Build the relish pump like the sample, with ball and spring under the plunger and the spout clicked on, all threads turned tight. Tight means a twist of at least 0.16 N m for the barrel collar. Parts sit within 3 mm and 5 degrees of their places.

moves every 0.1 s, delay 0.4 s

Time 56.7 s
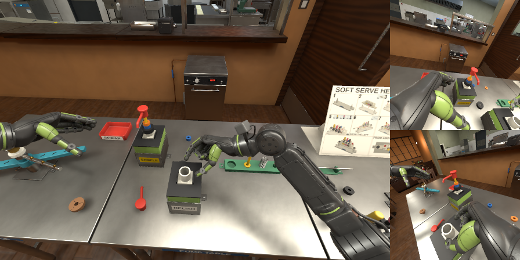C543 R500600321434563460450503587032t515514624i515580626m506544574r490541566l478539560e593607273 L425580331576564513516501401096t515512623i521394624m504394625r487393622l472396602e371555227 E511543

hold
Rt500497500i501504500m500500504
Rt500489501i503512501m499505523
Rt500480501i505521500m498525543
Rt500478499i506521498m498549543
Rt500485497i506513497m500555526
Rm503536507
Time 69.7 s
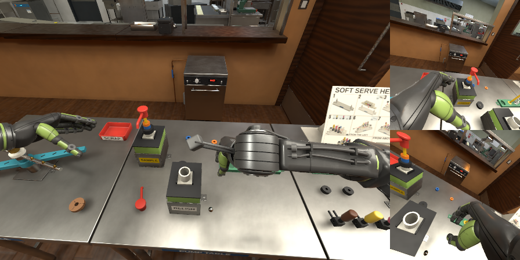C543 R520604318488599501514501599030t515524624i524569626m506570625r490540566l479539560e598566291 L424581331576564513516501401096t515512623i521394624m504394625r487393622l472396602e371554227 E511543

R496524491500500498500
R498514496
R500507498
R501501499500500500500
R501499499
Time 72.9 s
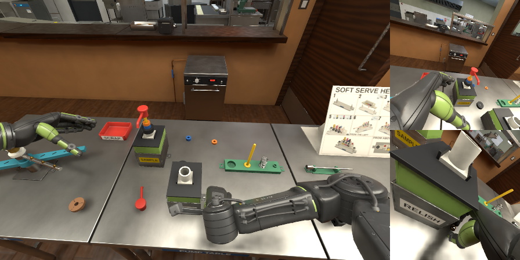C543 R514644306499600498516502599019t515530624i523565625m506563625r490540566l479539560e588587290 L425581331576564513516501401096t515512623i521394624m504394625r487393622l472396602e372554227 E511543

Ri500495500m500501500
Ri500495500
Rt500505499i500499500m500499500
Rt501509498i500498499m500496499r500500498l500500498
Rt501507499i500499499m500497499r500500497
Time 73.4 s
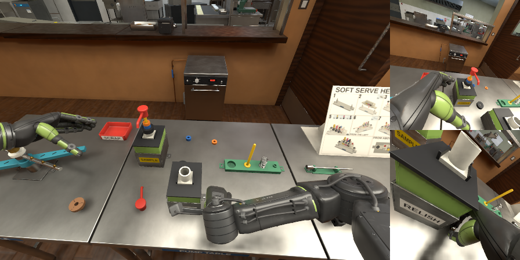C543 R514644306499600498516502599012t515532625i523558626m506559625r490540566l479539560e588587290 L425581331576564513516501401096t515512623i521394624m504394625r487393622l472396602e372554227 E511543

Ri499498498m500496498r500500497l500500497
Rt500506498i499497498r500500497
Rt500507498i499497499m500495498r500500497l501501498
Rr500500497l501501498
Rr500500497l501501498
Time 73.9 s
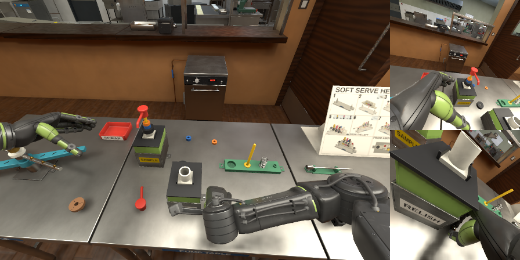C543 R514644306499600498516502599009t515534624i524556625m506560626r490540564l479539558e588587290 L425581331576564513516501401096t515512623i521394624m504394625r487393622l472396602e372554227 E511543

hold
R501494499i500498499r500501498l500500498
R501488500
R501478503500499500500
R502468507500498500500r499501499l500501499
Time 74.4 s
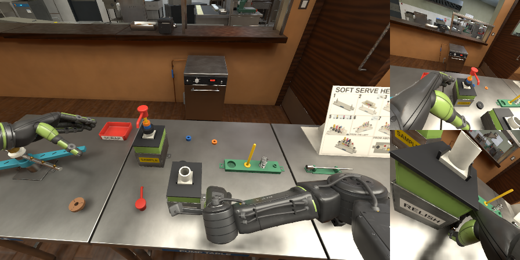C543 R514644306499600498516502599009t515534624i523556625m507559625r490540560l479540554e588587290 L425581331576564513516501401096t515512623i521394624m504394625r487393622l472396602e372554227 E511543

R504458515500496500500e508471508
R504453521500493500500e511466507
R502450525500491500500t499507498r500501499l500501499e508464506
R499449527500491500500
R494448526500490500500
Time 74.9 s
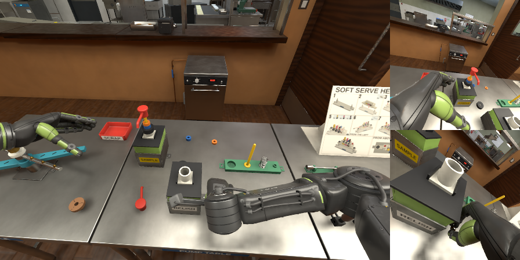C543 R515633308499600498514502599009t516534624i524556625m507559625r490541558l479541552e589583291 L425581331576564513516501401096t515512623i521394624m504394625r487393622l472396602e372554227 E511543

R489449522500490500500
R481454514500490501500
R474460506501491501500e480475511
R468474494501492500500
R465489483500493500500
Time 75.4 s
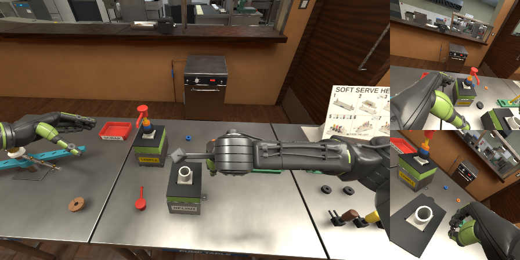C543 R513605322499600498497502600009t515534624i524556625m507559625r490542557l478542551e592565295 L425580331576564513516501401096t515512623i521394624m504394625r487393622l472396602e371554227 E511543

R471505480500495500500
R481517483501496501500
R490518488500497501500
R497512494
R499506497
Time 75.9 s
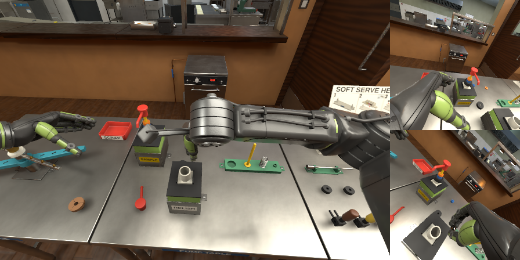C543 R498591321500600498481502598009t515534624i524556625m507559625r490542557l478542551e581554300 L425580331576564513516501401096t515512623i521394624m504394625r487393622l472396602e372554227 E511543

hold
hold
hold
Rt500508498i500499500r500501500
hold
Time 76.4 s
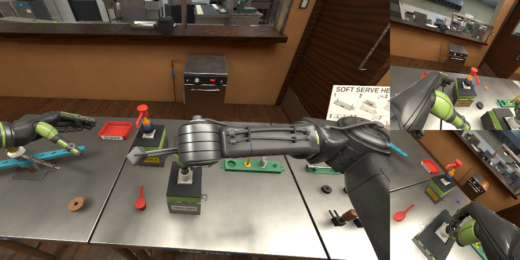C543 R493598317499600498478502598009t515534624i524556625m507559625r490542557l478542551e576558301 L425580331576564513516501401096t515512623i521394624m504394625r487393622l472396602e372554227 E511543

hold
R501502499
R502504498
R502505498
R501505499
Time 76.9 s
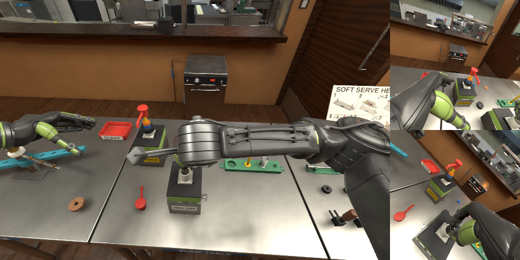C543 R493598317499600498478502598008t515534624i524556625m507559626r490543557l478542551e576558301 L425580331576564513516501401096t515512623i521394624m504394625r487393622l472396602e372554227 E511543

R501503499
hold
hold
hold
hold
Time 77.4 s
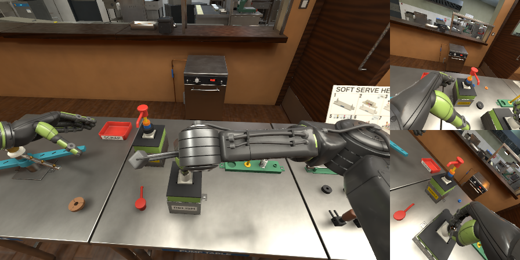C543 R493601317499600498478502598008t515534624i524556625m507559626r490543557l478542551e576560301 L425580331576564513516501401096t515512623i521394624m504394625r487393622l472396602e372554227 E511543

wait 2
Rt500504499i500499500m500497499
Rt500501500i500499500m500499500
Rt500498500i500502500m500502500
Rt500496500i500505500m500504500
Rt500490500i501513500m500510500r500499502l500499501
Ri500511500m500509499r500498503l501498505
Rt500495500m500505499r500499503l500499503
Ri499502500r500499506l501498503
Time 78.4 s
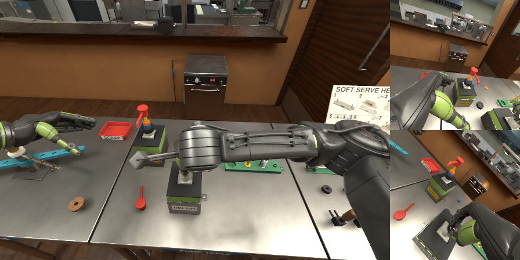C543 R493601317499600498478502598010t515533625i524557625m507560626r490543557l478542551e577560301 L425580331576564513516501401096t515512623i521394624m504394625r487393622l472396602e372554227 E511543

Rl501498503
Rr500499505
Rr500500502l500500502
Rr500500502
Rl500500501
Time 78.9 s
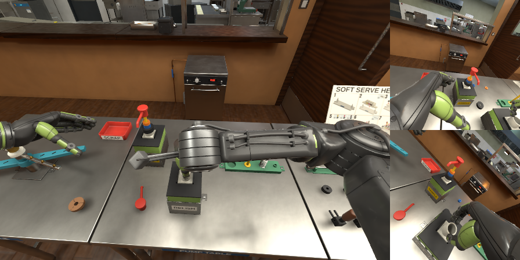C543 R493601317499600498478502598030t515524625i524569625m507570625r490541561l478540555e577560301 L425580331576564513516501401096t515512623i521394624m504394625r487393622l472396602e372554227 E511543

Rl500500501
hold
hold
hold
R501496499
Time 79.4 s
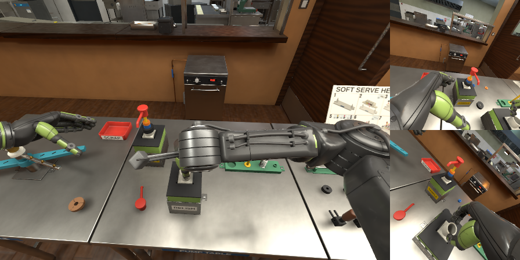C543 R493601317499600498478502598030t515524625i524569625m507570625r490540566l479539558e577560301 L425580331576564513516501401096t515512623i521394624m504394625r487393622l472396602e372554227 E511543

R501492499
R501486499
R500483498
R500485498
R501490499
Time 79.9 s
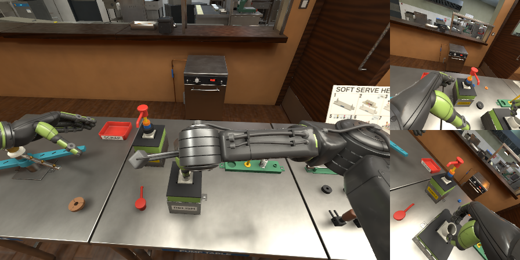C543 R493600317499600498478502598030t515524625i524569625m507570625r490540566l479539559e577560301 L425580331576564513516501401096t515512623i521394624m504394625r487393622l472396602e372554227 E511543

R501495499
hold
hold
hold
Rt500499500i500502501m499499500
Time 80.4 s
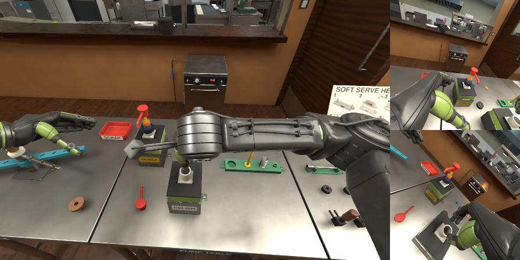C543 R493594317499600498478502598030t515524625i524569625m507570625r490540566l479539559e576556301 L425580331576564513516501401096t515512623i521394624m504394625r487393622l472396602e372554227 E511543

Rt500491501i499511502m499492496
Rt500479502i496524502m498481479
Rt500470499i494530498m500476460
Rt500473497i494524496m501484459
Ri495513497m501496476
Rm500498491
Rm500500495
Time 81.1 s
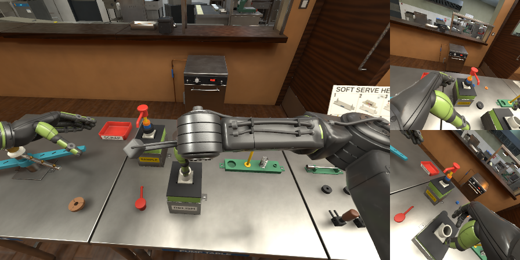C543 R493594317499600498478502598046t515510627i521588628m505554611r490540566l479539559e576556301 L425580331576564513516501401096t515512623i521394624m504394625r487393622l472396602e372554227 E511543

hold
R504499500t500511501i499489501
R508499502500501501500i500488501
R516499506500503502500t500514501i500487501e515498496
R525499512500505504500t500512500i500489500
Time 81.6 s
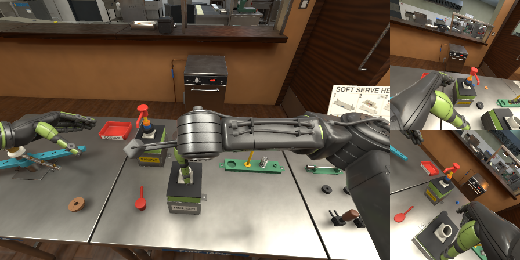C543 R493594317499600498478502598071t515488623i515604624m506543576r490540566l479539559e576556301 L425580331576564513516501401096t515512623i521394624m504394625r487393622l472396602e372554227 E511543

R535497518499508507500t500512500i500488500
R544494523499511509500t500512500i500490500
R550494525500514511500t500511500i500489500
R553495524500516513500t500509500i500495500
R554499521501517514500t500502500i500495500
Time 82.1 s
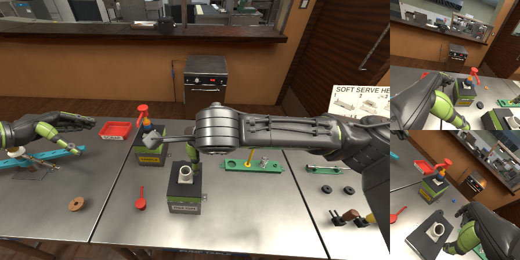C543 R501593321494600498484502599044t515506625i515586626m506544574r490540566l479539559e583556299 L425580331576564513516501401096t515512623i521394624m504394625r487393622l472396602e372554227 E511543

R556504518502519515500t500502500e542514462
R556510514503519516500i500496499e540514457
R556515510505520516500t501507499i501492499m500500498r500500498l500501499
R555521506506520515500t500501500i499500500m500500501r499500500l500500501
R553524503507520515500i500502500m500500501
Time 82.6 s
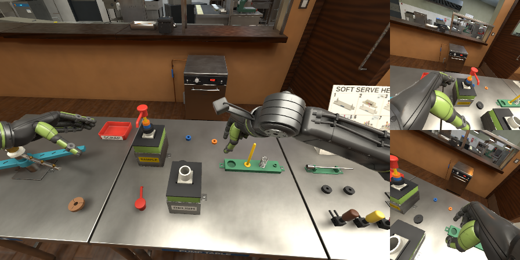C543 R527592335471596502512501599026t515518625i515575626m506544574r490540566l479539559e607563285 L425580331576564513516501401096t515512623i521394624m504394625r487393622l472396602e371554227 E511543

R550529501508519514500i499504500r500500501
R547534498508518513500
R542538497508517511500 L501499499
R537542496508515509500
R527541497507512508500e500514478
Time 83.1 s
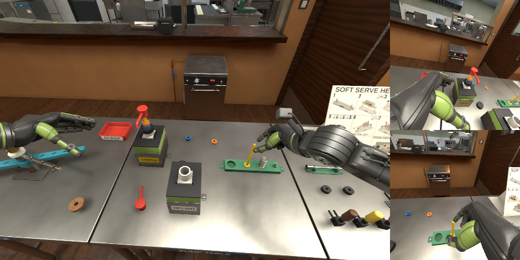C543 R556603341449582526548501588022t515521625i515572625m506544574r490540566l478539560e625573259 L424580331576564513516501401096t515512623i521394624m504394625r487393622l472396602e371554227 E511543

R515537500506510506500
R506529503504507503500
R502519503502504502500
R500509502501502501500
R500503501
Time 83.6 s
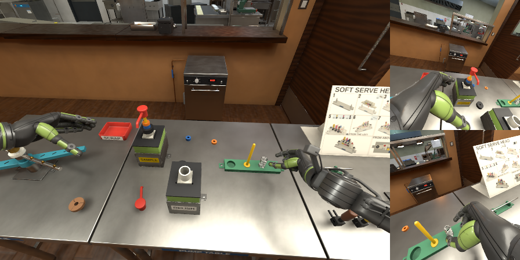C543 R574624341446567551570502572024t515520625i515573625m506544574r490540566l478539560e630581240 L424580331576564513516501401096t515512623i521394624m504394625r487393622l472396602e371554228 E511543

hold
hold
hold
hold
hold
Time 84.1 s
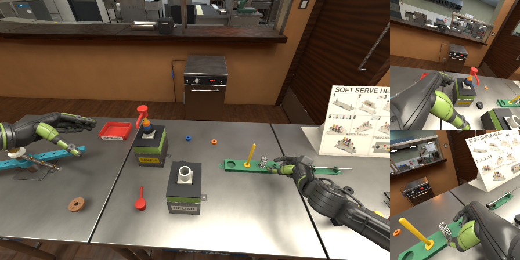C543 R575631343447564556574501568024t515520625i515573625m506544574r490540566l478539560e628588239 L424581331576564513516501401096t515512623i521394624m504394625r487393622l472396602e371554228 E511543

hold
hold
hold
R500499500
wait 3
R499502503
R496507506
R491512510500499501500
R488515513
R490513512
R493508507
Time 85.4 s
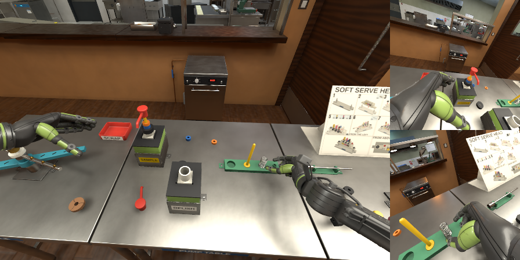C543 R575632344447564556573501568024t515520625i515573625m506544574r490540566l478539560e627588240 L424580331576564513516501401096t515512623i521394624m504394625r487393622l472396602e371554228 E511543

R497503502
R500501500
hold
R501499499
hold
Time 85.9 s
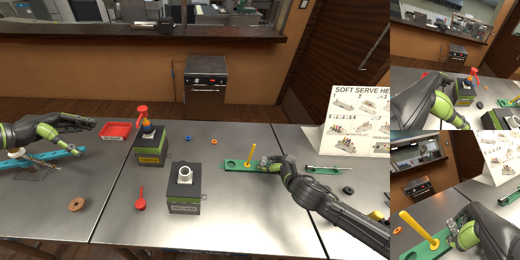C543 R569638349446563555573502569024t515520625i515573625m506544574r490540566l478539560e622595245 L424581331576564513516501401096t515512623i521394624m504394625r487393622l472396602e371554227 E511543

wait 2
Rt500507500i500496500
R502500499501500500500
Ri500496500
Rt500505500i500496500
Rt500505500i500496500
Rt500505500i500496500
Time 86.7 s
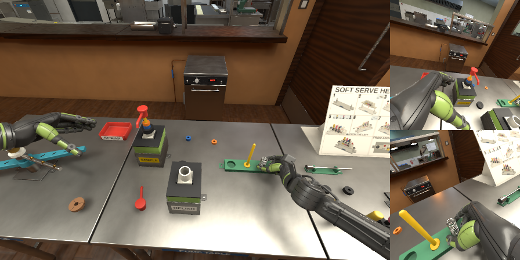C543 R570638349446563556573502568019t515523625i515572625m506544574r490540566l478539560e622595245 L424581331576564513516501401096t515512623i521394624m504394625r487393622l472396602e371554227 E511543

R501499499t500500499i500496500
Ri500495500
Rt500506498i500497499l501500499
Rt501513498i501493498m500500497r500500497l501501498
Rt501518496i502489496l501500497
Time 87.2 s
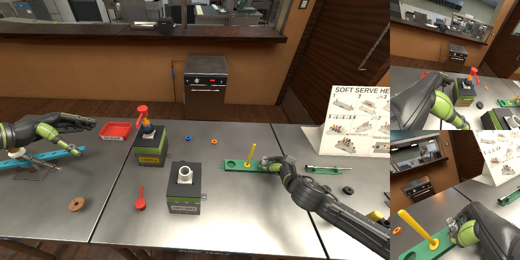C543 R570639349446563556573502568011t515530625i515567625m506544574r490540566l478539560e622595245 L424581331576564513516501401096t515512623i521394624m504394625r487393622l472396602e371554228 E511543

Rt501516496i502487496m500500497r500500497l501500497
Rm500500497r500500497l501500497
Rm500500497r500500497
Rm500500497r500500497l500500498
Rm500500497r500500497l500500498
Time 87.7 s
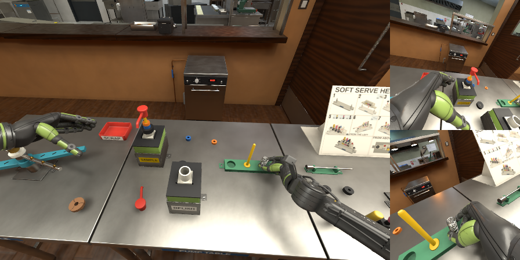C543 R570638349446563556573502568008t516531624i515565625m506544572r490540564l479539557e622595245 L424581331576564513516501401096t515512623i521394624m504394625r487393622l472396602e371554228 E511543

R501498500
R501493500m500500497r500501497l500501498
R501486499500499500500e505490502
R500474497500498500500m500500497e510482502
R496463493499496501500
R488456484498490502500m500501498r499501499l500501499
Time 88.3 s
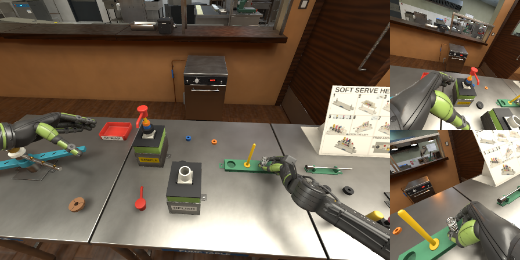C543 R570638349446563556573502568008t516531625i515565625m506544567r490540559l479539554e622595245 L424581331576564513516501401096t515512623i521394624m504394625r487393622l472396602e371554228 E511543

R479453476497484503500
R471457472496481503500
R465461472495478503500r500501499l500501499
R460464473495475503500
R457465475494474503500
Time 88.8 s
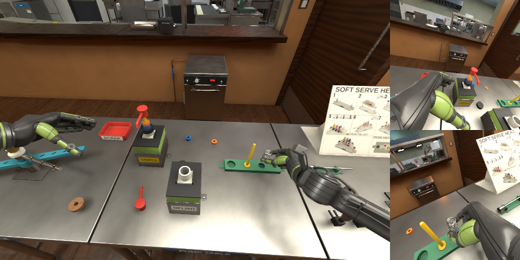C543 R567623345441563551567503574008t515531624i515565625m506544563r490541557l479540552e627585244 L424580331576564513516501401096t515512623i521394624m504394625r487393622l472396602e371554227 E511543

R454467478493473503500e497482523
R450468481493472502500e492486533
R447472484493472501500e486490542
R444474487493473501500e476494551
R442477490493475500500
